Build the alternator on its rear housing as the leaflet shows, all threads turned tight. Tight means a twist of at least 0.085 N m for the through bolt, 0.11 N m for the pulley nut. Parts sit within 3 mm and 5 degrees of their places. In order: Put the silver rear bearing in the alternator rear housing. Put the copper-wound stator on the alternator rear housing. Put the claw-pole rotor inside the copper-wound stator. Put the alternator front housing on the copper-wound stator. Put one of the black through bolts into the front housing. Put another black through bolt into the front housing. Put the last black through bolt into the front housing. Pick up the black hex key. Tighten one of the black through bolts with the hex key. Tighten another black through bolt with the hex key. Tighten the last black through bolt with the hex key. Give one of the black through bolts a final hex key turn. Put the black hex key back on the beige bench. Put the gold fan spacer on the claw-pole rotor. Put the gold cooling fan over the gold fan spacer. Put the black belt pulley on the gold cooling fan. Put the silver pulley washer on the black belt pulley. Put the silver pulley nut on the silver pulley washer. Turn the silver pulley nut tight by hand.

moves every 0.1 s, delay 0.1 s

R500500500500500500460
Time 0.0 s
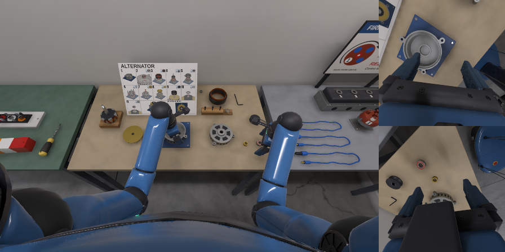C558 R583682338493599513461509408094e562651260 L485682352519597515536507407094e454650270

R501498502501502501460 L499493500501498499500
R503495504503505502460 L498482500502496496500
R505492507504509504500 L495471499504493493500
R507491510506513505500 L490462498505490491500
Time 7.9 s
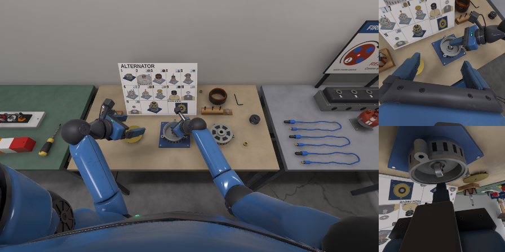C558 R478694368447573543437500423000e541647270 L444647344542571557580501441094e445653251

R500500500500500500540
R500499500500500500540
R500499500500500500540
R500500500500500500540
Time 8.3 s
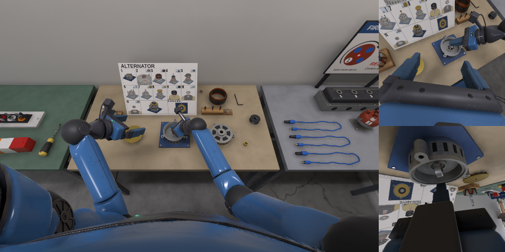C558 R478694368447573543437500423000e541647270 L444648344542571557580500441094e446653251

R500500500500500500537
hold
hold
hold
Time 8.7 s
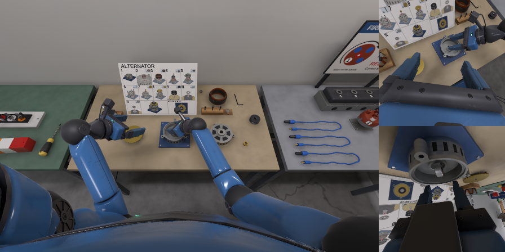C558 R478694369447573543437500423051e541647270 L444648344542571557580501441094e446653251

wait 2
R500500499509487493488 L498489499
R500500499518475485500 L494478497
R500500500521471483500 L483474492
R500500500521470483500 L472477487
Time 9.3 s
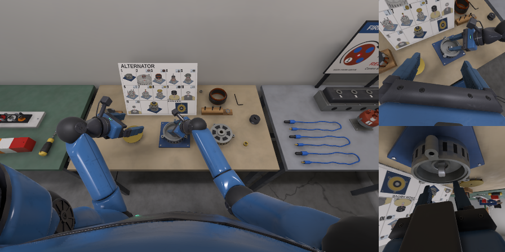C558 R478694368448573543454518413045e541647270 L443643343541571557581501441094e444653254

R500499500521470482500 L466491484501500500500
R499499500522471482500 L466506484501499500500
R499499499522471483500 L476514488
R501500499519472484500 L489514493499501500500
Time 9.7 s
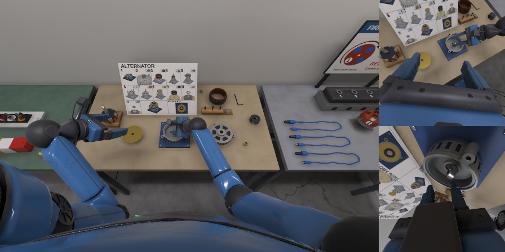C558 R478693368448573543504553415039e541647270 L429639337541570558581501441094e440652257

R502498500511482487500 L497508498
R501496500503492489500 L499503500
R501494500500496488500
R502492499499496486500 L500500500
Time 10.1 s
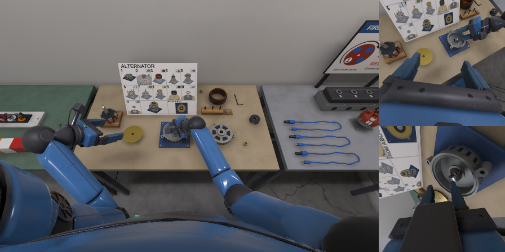C558 R478693368451576542539562432039e540646271 L426642335542571557580501440094e441653255

R502490498498495484500
R502490498498495483500
R501491497499495483500
R499494496499495484500
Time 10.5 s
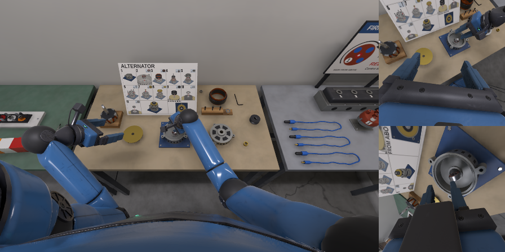C558 R479689368468587537557549434039e536643276 L426643335542571557580501441094e441653255

R498500495499495484500
R498506495499495483500
R498510495498496483500
R499510496498496483500
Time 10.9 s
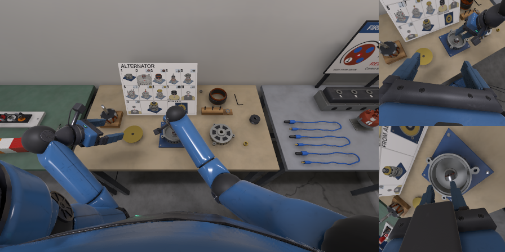C558 R478689366488593534573532439039e529640279 L426643335542571557580501441094e441653255

R500510497499495484500
R501509497499495484500
R501508497499496486500
R501507498499496489500
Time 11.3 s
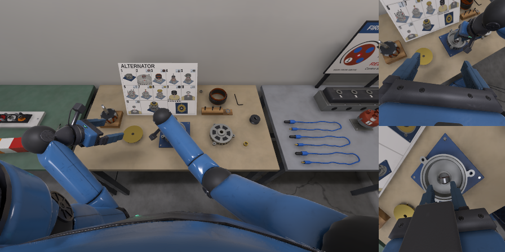C558 R478694364512594532583508445039e520634283 L426643335542571557580501441094e441653255

R500505499500497493500
R500503499500499497500
R500502500
hold
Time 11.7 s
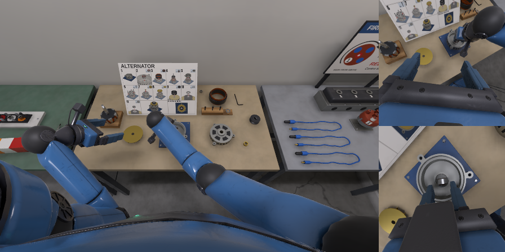C558 R478696364520593532585500448039e518632284 L426643335542571557580501441094e441653255

R501500500
hold
hold
hold
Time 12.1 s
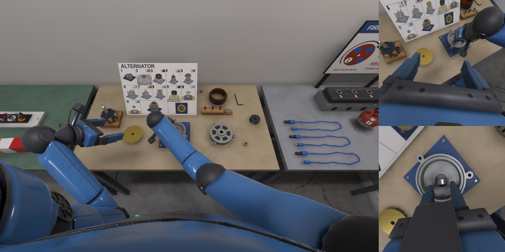C558 R478696364520593532585500447039e518632284 L426643335542571557580501441094e441653255

R500510500
R500519501
R500517500
R500510500
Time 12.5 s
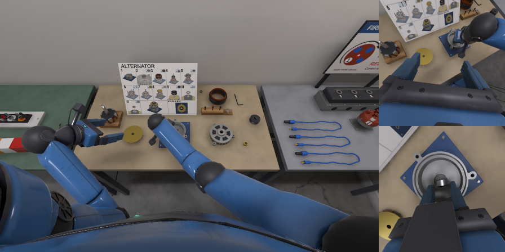C558 R478702364520593532585500447039e517631285 L426643335542571557580501441094e441653255

R500508500
R500507500
R500504499
hold
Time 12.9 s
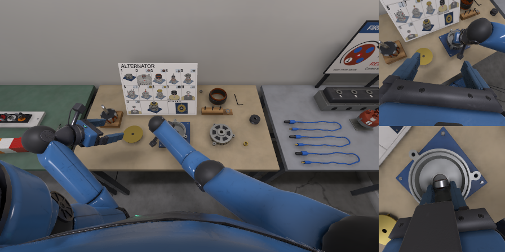C558 R478705364520593532585500447039e516630286 L426643335542571557580501441094e441653255

R500500500
R500500500500500499462
hold
hold
hold
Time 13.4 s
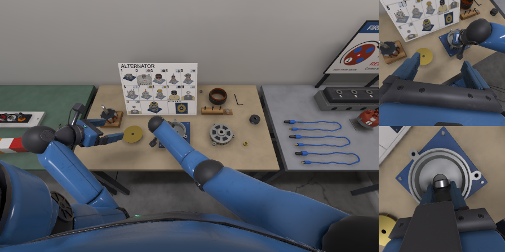C558 R478705364520593532585499447039e516630286 L426643335542571557580501441094e441653255

hold
hold
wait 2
R500491500
R500481500500501501500
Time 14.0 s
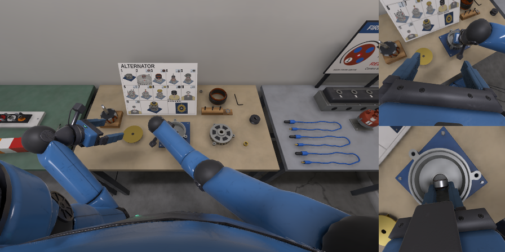C558 R478705364520593532585499447031e516630286 L426643335542571557580501441094e441653255

R499478499499504505500
R499479499498507509500
R499484499497510511500
R499489499496511513500
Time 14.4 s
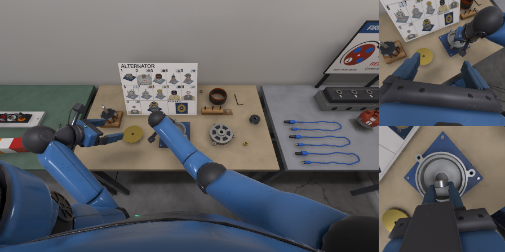C558 R478696364515594530582505443031e519633284 L426643335542571557580501441094e441653255

R499495500496511514500
R500499501496511514500
R500501501496512514500
R499501500497512515500
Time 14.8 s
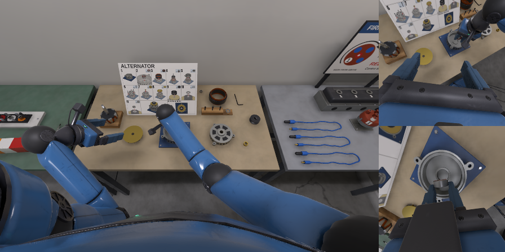C558 R478694364499597522568517429031e523634285 L426643335542571557580501441094e441653255

R500501500497511515500
R500500500496511514500
R500499501496511514500
R499500501497512514500
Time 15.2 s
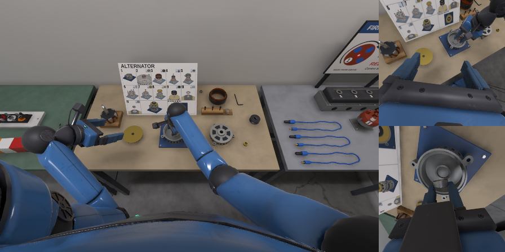C558 R477694364481596519549526417031e529637284 L426643335542571557580501441094e441653255

R499501501497512514500
R500500502497511514500
R500500501496511515500
R500499501496511515500
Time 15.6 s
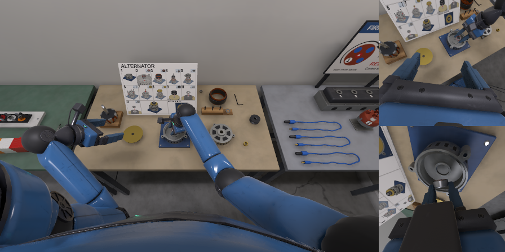C558 R477695364464591519527529408031e534640282 L426643335542571557580501441094e441653255

R500499501497511514500
R500499502497512514500
R501499502496512514500
R501498502497511514500
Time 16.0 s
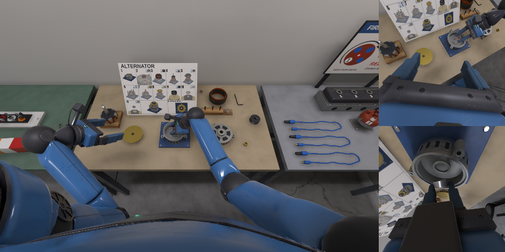C558 R477694365448583522504527404031e538642279 L426643335542571557580501441094e441653255

R500499502497511514500
R500499503497512515500
R501499502496512515500
R502498502496511514500
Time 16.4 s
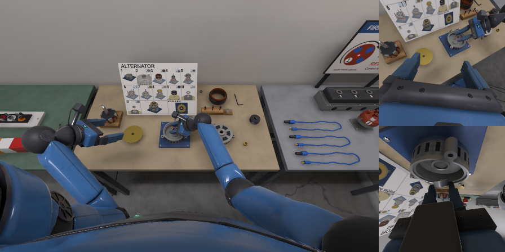C558 R477694366435571528481520404031e542645275 L426643335542571557580501441094e441653255

R501498502497511514500
R501499502497511514500
R502499503497511513500
R502498503497509511500
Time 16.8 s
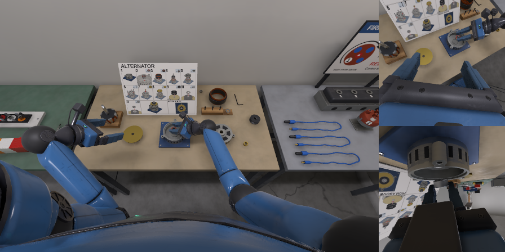C558 R478693367426557537461509408031e545647271 L426643335542571557580501441094e441653255

R501499501498506507500
R500500500499503504500
R500499500500501502500
R500499500
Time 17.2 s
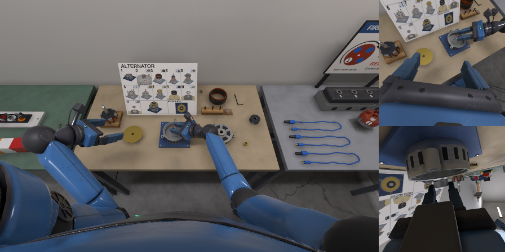C558 R478693368424549542451500413031e546648268 L426643335542571557580501441094e441653255

hold
hold
R500506499
R500513499501500501500
R500515500
